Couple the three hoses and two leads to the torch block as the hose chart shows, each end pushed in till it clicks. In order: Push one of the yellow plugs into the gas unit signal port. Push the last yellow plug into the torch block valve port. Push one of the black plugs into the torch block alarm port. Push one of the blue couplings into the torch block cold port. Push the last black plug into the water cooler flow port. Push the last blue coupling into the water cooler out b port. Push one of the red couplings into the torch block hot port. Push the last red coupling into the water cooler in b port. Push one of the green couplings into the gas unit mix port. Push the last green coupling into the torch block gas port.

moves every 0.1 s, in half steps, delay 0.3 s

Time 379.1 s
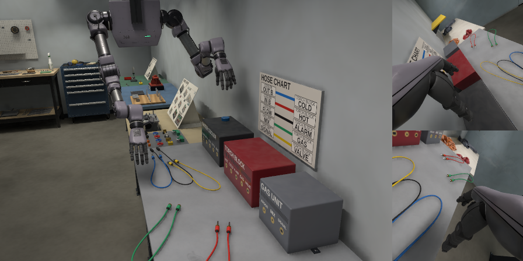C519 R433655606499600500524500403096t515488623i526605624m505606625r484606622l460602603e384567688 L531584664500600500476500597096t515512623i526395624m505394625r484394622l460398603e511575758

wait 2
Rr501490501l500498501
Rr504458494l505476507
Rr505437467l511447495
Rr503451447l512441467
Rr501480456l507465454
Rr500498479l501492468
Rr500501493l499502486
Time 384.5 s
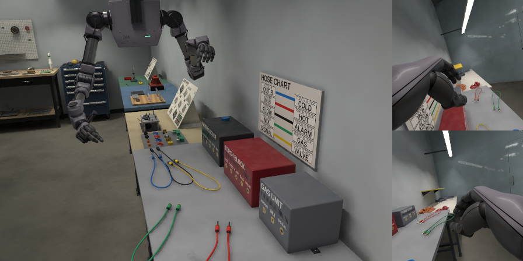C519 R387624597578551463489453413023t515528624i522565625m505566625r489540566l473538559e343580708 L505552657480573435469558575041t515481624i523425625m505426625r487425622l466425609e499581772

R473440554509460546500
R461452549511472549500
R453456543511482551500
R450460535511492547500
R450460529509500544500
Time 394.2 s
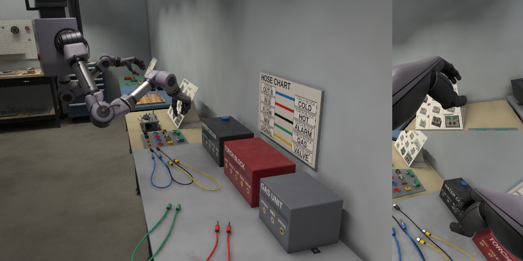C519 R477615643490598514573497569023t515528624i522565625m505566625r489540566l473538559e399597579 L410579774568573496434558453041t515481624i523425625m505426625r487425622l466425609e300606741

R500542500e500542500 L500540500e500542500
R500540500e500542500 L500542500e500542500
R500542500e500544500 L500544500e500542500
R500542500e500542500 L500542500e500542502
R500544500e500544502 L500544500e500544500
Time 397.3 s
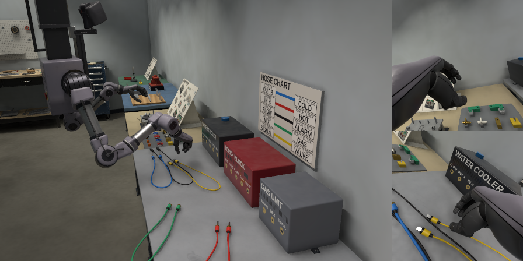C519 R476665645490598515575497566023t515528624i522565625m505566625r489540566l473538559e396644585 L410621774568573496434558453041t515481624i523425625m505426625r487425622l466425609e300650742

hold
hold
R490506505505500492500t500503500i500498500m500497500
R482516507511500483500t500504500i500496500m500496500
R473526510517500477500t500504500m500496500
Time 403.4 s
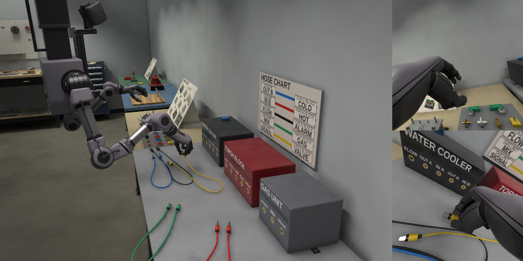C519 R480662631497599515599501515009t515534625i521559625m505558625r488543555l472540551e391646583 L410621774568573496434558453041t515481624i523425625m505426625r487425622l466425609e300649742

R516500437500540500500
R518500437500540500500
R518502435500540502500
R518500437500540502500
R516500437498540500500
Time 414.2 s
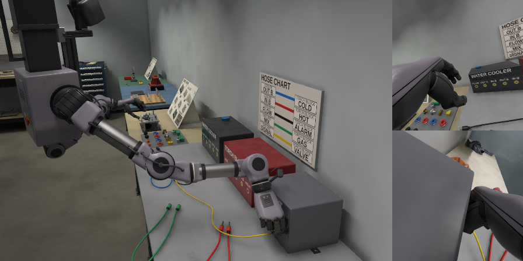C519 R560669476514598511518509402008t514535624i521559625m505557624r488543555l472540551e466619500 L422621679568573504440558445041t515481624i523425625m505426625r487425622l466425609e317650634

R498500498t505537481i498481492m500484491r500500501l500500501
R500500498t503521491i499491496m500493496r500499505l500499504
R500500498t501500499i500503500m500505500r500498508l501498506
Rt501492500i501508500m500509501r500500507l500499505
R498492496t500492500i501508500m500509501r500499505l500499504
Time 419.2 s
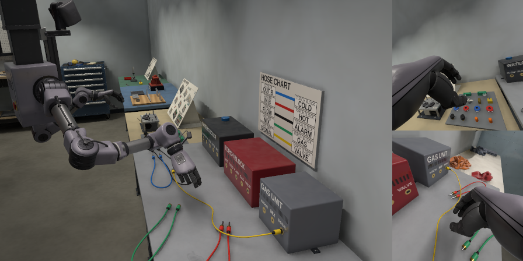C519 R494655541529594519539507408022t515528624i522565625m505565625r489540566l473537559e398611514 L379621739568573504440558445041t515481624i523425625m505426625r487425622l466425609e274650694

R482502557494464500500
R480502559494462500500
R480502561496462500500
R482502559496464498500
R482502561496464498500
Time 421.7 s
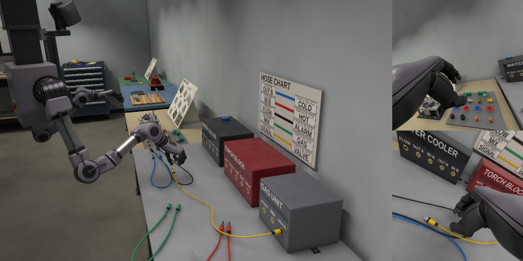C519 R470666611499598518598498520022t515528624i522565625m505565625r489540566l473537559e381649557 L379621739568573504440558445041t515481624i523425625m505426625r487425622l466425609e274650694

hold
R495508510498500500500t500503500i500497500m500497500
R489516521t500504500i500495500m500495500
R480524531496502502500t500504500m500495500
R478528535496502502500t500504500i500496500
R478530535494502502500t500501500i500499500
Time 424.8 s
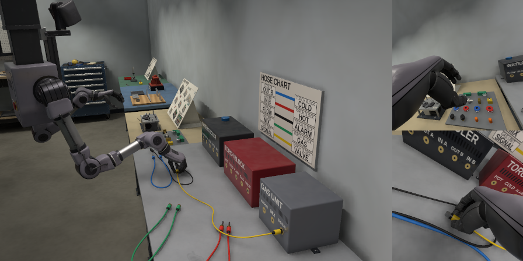C519 R471682623498599513598499519010t515534624i522559625m505558624r489540563l473538556e376653577 L379621739568573504440558445041t515481624i523425625m505426625r487425622l466425609e274650694

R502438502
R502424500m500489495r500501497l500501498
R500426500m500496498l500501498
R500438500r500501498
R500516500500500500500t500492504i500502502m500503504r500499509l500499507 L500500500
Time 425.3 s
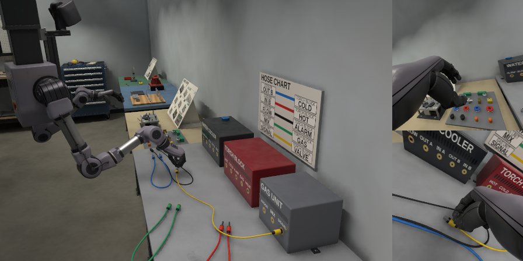C519 R471673623498599513598500519000t515546621i521554624m505552622r488541558l473538554e378652578 L379621739568573504440558445041t515481624i523425625m505426625r487425622l466425609e274650694

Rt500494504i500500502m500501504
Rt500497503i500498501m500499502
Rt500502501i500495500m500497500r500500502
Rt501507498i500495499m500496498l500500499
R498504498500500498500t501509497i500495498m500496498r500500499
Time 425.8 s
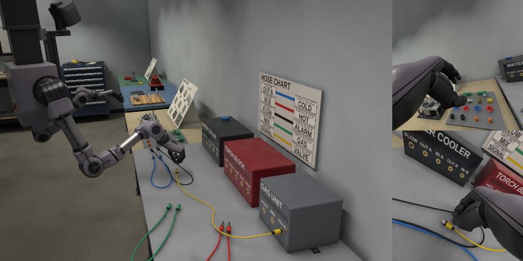C519 R470669623498599513598500519000t515541624i521555626m505553626r489540566l473537559e380652578 L379621739568573504440558445041t515481624i523425625m505426625r487425622l466425609e274650694

R492508497501502490500t500504498i500499499m500500499
R488512497503506480500t500496499i500504499m500505500r500499500l500500501
R484518495506508470500t500492501i501506500m500508501r500500501
R480522495506508466500r500500501
R480524493506508464500t500495501
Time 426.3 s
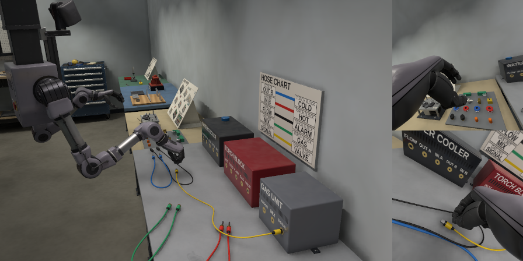C519 R470669622503599514598494518000t515543624i521554625m505551624r489540565l473537558e378652578 L379621739568573504440558445041t515481624i523425625m505426625r487425622l466425609e274650694

R480522495506508464500
R484524497506508468500
R486526499505506478500
R492526503503502488500
R500524504
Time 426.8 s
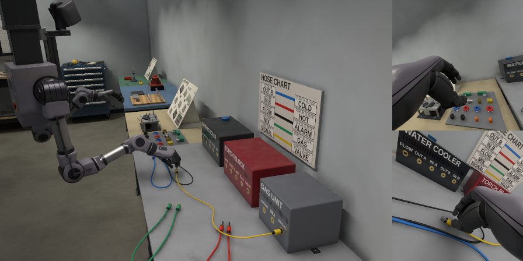C519 R467674621533593517593465510009t515535625i522559625m505559626r489540566l473537559e358656576 L379621739568573504440558445041t515481624i523425625m505426625r487425622l466425609e274650694

R508520505
R514514503
R518512503500500504500
R518514503499500510500
R518514501497500522500
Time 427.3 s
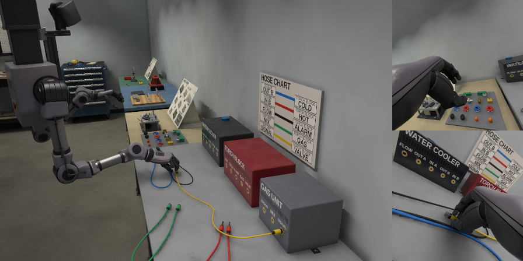C519 R467679622541589518590457508009t515535624i522559625m505558624r489540566l473537559e352656575 L379621739568573504440558445041t515481624i523425625m505426625r487425622l466425609e274650694

R516510501496500532500
R514510501496500538500i500499500
R510510501497500540500m500497499
R510512501495500540500m500496499
R508512501494500536500
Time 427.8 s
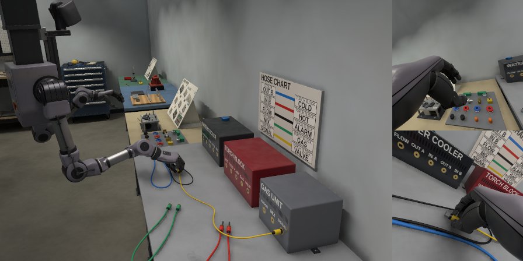C519 R472681622527595516595472509011t515535625i522560626m505561626r489540566l473537559e361655577 L379621739568573504440558445041t515481624i523425625m505426625r487425622l466425609e274650694

R504514502496500524500i500497499
R500514500499500514500t500503499m500497499
hold
Rt501509498i500497499m500497499
Rt502517495i499493498m500495498r500500497l500500498
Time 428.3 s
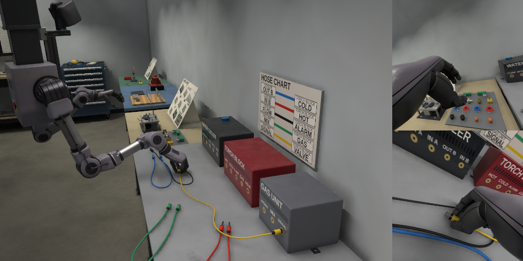C519 R474682623501599514600498509012t515532625i522559625m505559625r489540566l473537559e376653580 L379621739568573504440558445041t515481624i523425625m505426625r487425622l466425609e274650694

Rt503525491i499490496m500491496
Rt503526490i499489496m500490496r500500497l500500497
Rr500500497
Rr500500497l500500498
Rt502524491r500500497l500500498
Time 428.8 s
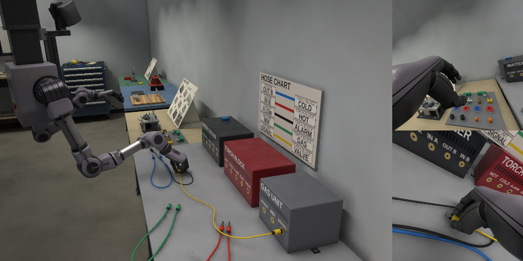C519 R474682623499599514600499509010t515533625i521559625m505558624r489540563l473537557e377652580 L379621739568573504440558445041t515481624i523425625m505426625r487425622l466425609e274650694

hold
Rr500501497l500501498
R494510500
R496502500r500501498l500501498
R496490500
R496468500t503524491r500501499l500501498
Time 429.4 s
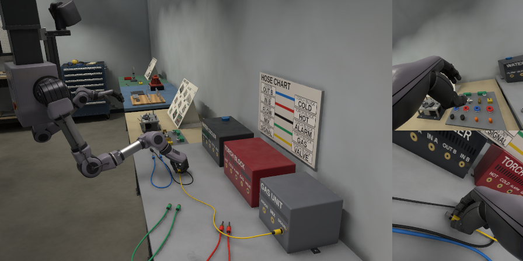C519 R474682623499599514600499509010t515533624i521559625m505558624r488541559l473538554e377652580 L379621739568573504440558445041t515481624i523425625m505426625r487425622l466425609e274650694

R500446500
R504428500
R502424500498498502500
R500434500
R500452502
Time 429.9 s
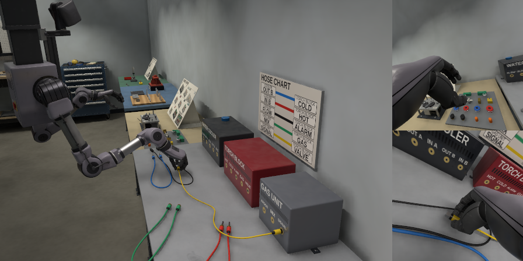C519 R473676623499599514600500509010t514534624i521559625m505559625r488542556l472539551e379652580 L379621739568573504440558445041t515481624i523425625m505426625r487425622l466425609e274650694

R500474500500500500500
R500492500
hold
hold
R503500490500506500500
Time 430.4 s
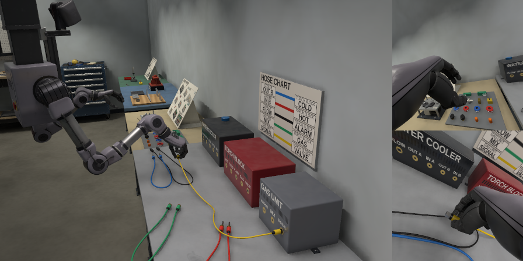C519 R473662623498599513600501509010t514534624i521559625m505559625r488542556l472539551e384650582 L379621739568573504440558445041t515481624i523425625m505426625r487425622l466425609e274650694

R507500478500512498500
R511500455498522498500
R514500441498532496500
R518500431498538496500
R519500427496540494500
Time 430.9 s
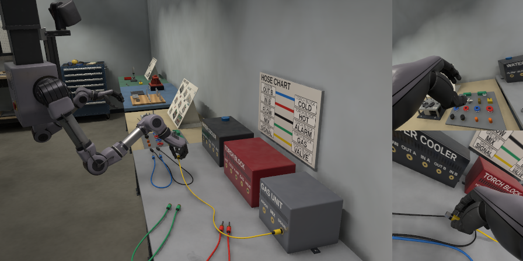C519 R474662619500599513600500503010t514534624i521559625m505559625r488542556l472539551e384650581 L379621739568573504440558445041t515481624i523425625m505426625r487425622l466425609e274650694

R521500424496540494500
R521500426496538496500
R521502424496540496500
R521500426496540494500
R519500427496540494500
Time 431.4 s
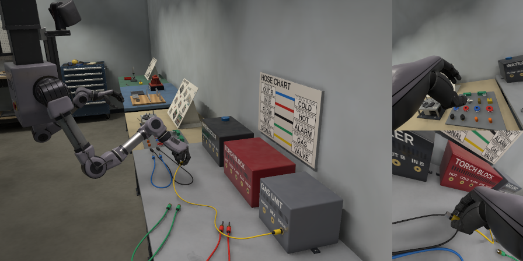C519 R479662601508599510595496470010t514534624i521559625m505559625r488542556l472539551e386649571 L379621739568573504440558445041t515481624i523425625m505426625r487425622l466425609e274649694

R519500427496540496500
R521500426496540496500
R521500426496538496500
R519500427496538494500
R519500427496538494500t504523491i499488495m500488494r500501499l500501500
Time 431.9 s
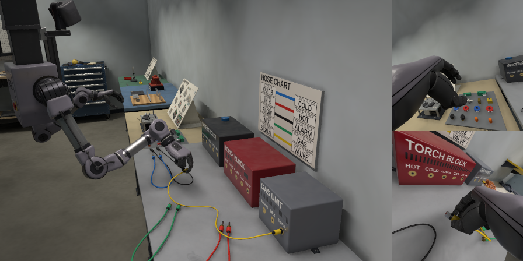C519 R485662579514599502576491435010t514534624i521559625m505559625r488542556l472539551e391646559 L379621739568573504440558445041t515481624i523425625m505426625r487425622l466425609e274649694

R521500428496540496500
R521500426496540496500
R520500431496538496500
R518500435496536496500
R515500451498526496500
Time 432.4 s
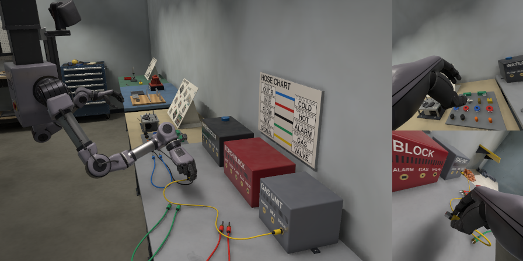C519 R490662561517598494551486415010t515534624i521559625m505558625r488543555l472540551e396642554 L379621739568573504440558445041t515481624i523425625m505426625r487425622l466425609e274649694

R510500467498518496500
R503500484
hold
R500500500
hold
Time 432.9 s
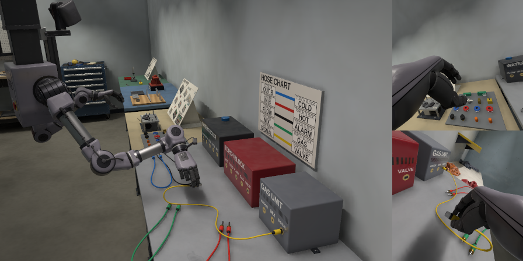C519 R494662548518598488529483406010t515534624i521559625m505558625r488543555l472540551e401637551 L379621739568573504440558445041t515481624i523425625m505426625r487425622l466425609e274649694

B501499500
B506493500
B516482500
B526470500
B533462500
B536459500
B533462500
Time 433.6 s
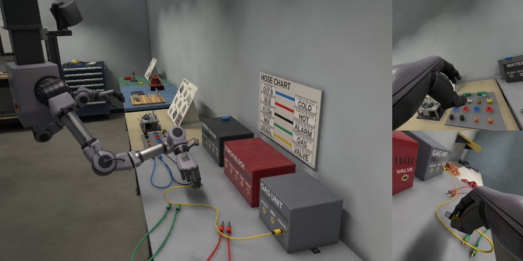C519 R496663547518598487529483406010t515534624i521559625m505558625r488543555l472540551e406637550 L382621738568574504440558445041t515481624i523425625m505426625r487425622l466425609e277649693

B526471500
B516483500
hold
hold
hold
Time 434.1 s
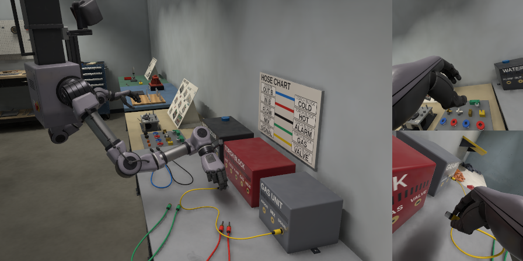C519 R523661540518598487529482406010t515534624i521559625m505558625r488543555l472540551e430637544 L408621731568573504440558445041t515481624i523425625m505426625r487425622l466425609e302650687

hold
hold
hold
hold
R504506500
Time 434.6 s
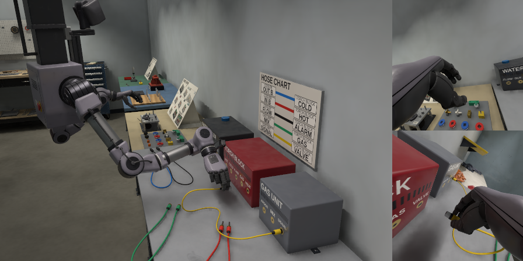C519 R523662540518598487529483406010t515534624i521559625m505558625r488543555l472540551e432637544 L409621731568573504440558445041t515481624i523425625m505426625r487425622l466425609e304650687

R510514501t502523492i499488496
R514524503
R518530505
R516526505
R512518503
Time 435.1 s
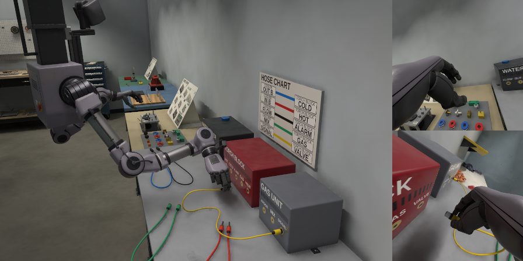C519 R524663540518598487529483406010t515534624i521559625m505558625r488543555l472540551e432637545 L409621731568573504440558445041t515481624i523425625m505426625r487425622l466425609e304650686

hold
hold
hold
R500502500
hold
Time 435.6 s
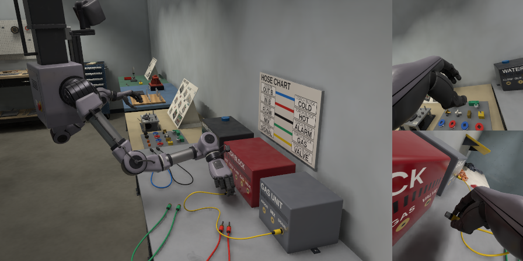C519 R528669541518598487529483406010t515533625i521559625m505558625r488543555l472540551e434637549 L409621731568573504440558445041t515481624i523425625m505426625r487425622l466425609e304650686

R500500500
hold
hold
R508500501
R518500503
R528500506500498498500
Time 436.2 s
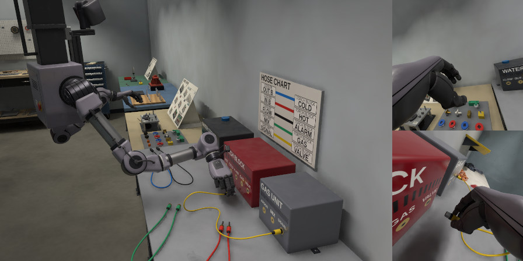C519 R528669541518598487529483406010t515533625i521559625m505558625r488543555l472540551e433638549 L409621731568573504440558445041t515481624i523425625m505426625r487425622l466425609e304650686

R533498508
R535500508
R533500508500498498500
R529500508
R522500507
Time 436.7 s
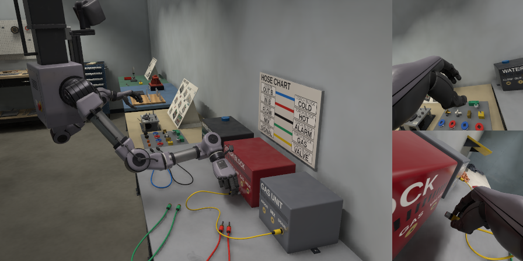C519 R534669542518597487529482406010t515533625i521559625m505558625r488543555l472540551e439635555 L409621731568573504440558445041t515481624i523425625m505426625r487425622l466425609e304650686

R518498505
R514500503
R510500501
R506500502
hold
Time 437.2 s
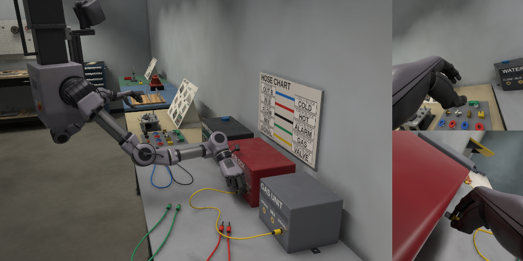C519 R540669544519597488530482406010t515533625i521559625m505558625r488543555l472540551e442632559 L409621731568573504440558445041t515481624i523425625m505426625r487425622l466425609e304650686

hold
hold
R508498503t505533485i499483493m500484492r500500501
R512498507t506539480i498479491m500481490
R517496509t506540479i498479490m500480489
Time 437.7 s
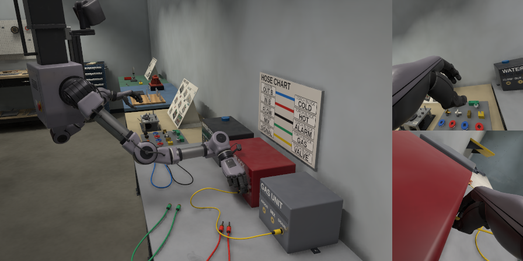C519 R541669544519597488530482406010t514533625i521559625m505558625r488543555l472540551e444631560 L409621731568573504440558445041t515481624i523425625m505426625r487425622l466425609e304650686

R517496509
R521496513t507540479
R521496515
R519494515
Rt508541478i498480491m500480490r500500499
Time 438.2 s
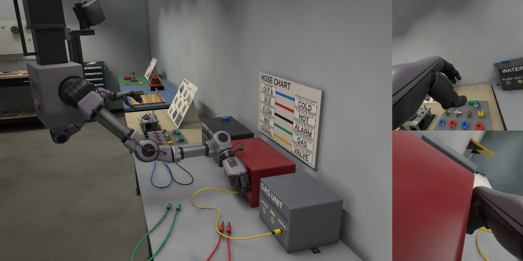C519 R543668544518597487530482406009t513534624i521558625m505558625r488543556l472540551e446630562 L409621731568574504440558445041t515481624i523425625m505426625r487425622l466425609e304650686

hold
R513496509
R509498507
R502498504
R498500500
R494502496
